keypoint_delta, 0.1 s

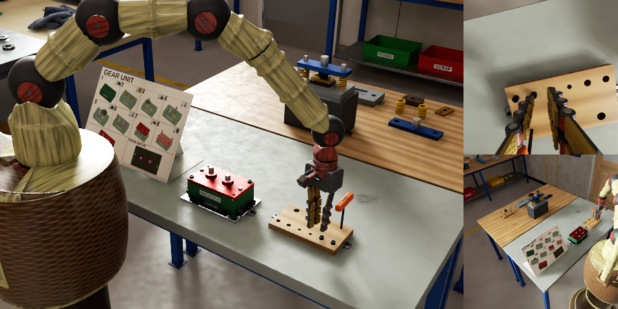R 239 909 1215, 0 100 0, -69 0 72, 22. Base. Camera 981, 0 50 87, 100 0 0

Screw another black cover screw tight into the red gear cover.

R508511491506500505498501495 B500500500
